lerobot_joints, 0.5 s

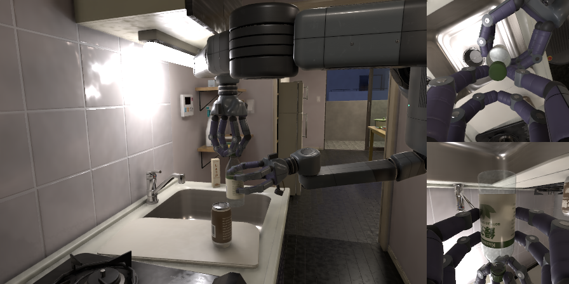R joints -30 28 -3 117 -82 18 12, 573 -146 108, 83 52 -18, -53 85 0, 50, tips 22 -34 175, 22 35 175, -22 34 175, -22 -35 175. L joints 90 11 -88 73 -90 92 -143, 589 -122 207, 0 0 -100, -91 41 0, 21, tips 22 19 175, 22 -21 175, -22 -7 170, -22 7 170. Torso joints 588. Camera 352 718 376, 32 -93 -15, -95 -32 -3
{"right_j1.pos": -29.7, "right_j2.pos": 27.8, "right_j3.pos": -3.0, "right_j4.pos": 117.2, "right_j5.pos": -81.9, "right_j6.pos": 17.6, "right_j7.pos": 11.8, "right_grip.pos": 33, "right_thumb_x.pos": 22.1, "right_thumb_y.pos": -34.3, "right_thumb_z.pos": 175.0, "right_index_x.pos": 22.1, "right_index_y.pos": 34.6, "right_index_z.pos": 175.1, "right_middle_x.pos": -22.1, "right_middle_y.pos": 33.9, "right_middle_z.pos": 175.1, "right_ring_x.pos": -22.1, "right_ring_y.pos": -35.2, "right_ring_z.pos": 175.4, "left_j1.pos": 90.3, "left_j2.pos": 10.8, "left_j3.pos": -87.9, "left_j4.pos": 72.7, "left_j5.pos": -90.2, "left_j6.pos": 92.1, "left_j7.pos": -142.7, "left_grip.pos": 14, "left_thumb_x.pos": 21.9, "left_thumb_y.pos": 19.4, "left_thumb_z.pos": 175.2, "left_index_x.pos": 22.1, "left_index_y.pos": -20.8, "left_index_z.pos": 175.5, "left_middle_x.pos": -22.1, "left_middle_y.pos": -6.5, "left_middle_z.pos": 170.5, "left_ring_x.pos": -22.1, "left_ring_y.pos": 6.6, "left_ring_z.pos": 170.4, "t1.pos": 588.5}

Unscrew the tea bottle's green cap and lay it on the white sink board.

{"right_j1.pos": -29.7, "right_j2.pos": 27.7, "right_j3.pos": -2.9, "right_j4.pos": 117.2, "right_j5.pos": -81.7, "right_j6.pos": 17.7, "right_j7.pos": 11.5, "right_grip.pos": 23, "right_thumb_x.pos": 22.1, "right_thumb_y.pos": -26.2, "right_thumb_z.pos": 173.2, "right_index_x.pos": 22.1, "right_index_y.pos": 21.8, "right_index_z.pos": 172.2, "right_middle_x.pos": -22.1, "right_middle_y.pos": 21.4, "right_middle_z.pos": 171.9, "right_ring_x.pos": -22.1, "right_ring_y.pos": -22.1, "right_ring_z.pos": 172.3, "left_j1.pos": 90.3, "left_j2.pos": 10.9, "left_j3.pos": -87.9, "left_j4.pos": 72.9, "left_j5.pos": -90.2, "left_j6.pos": 92.2, "left_j7.pos": -138.6, "left_grip.pos": 4, "left_thumb_x.pos": 21.9, "left_thumb_y.pos": -5.9, "left_thumb_z.pos": 163.4, "left_index_x.pos": 22.1, "left_index_y.pos": 15.9, "left_index_z.pos": 157.4, "left_middle_x.pos": -22.1, "left_middle_y.pos": 14.1, "left_middle_z.pos": 158.9, "left_ring_x.pos": -22.1, "left_ring_y.pos": -14.1, "left_ring_z.pos": 158.8, "t1.pos": 588.5}
